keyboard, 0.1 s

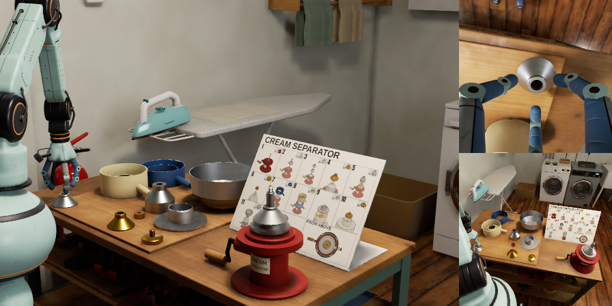R -533 648 1994, 0 100 0, -42 0 91, 59, tips 0 -37 147, 32 19 147, -32 19 147. Base. Camera 721, 0 26 97, 100 0 0

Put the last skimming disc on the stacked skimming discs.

> f1 w1
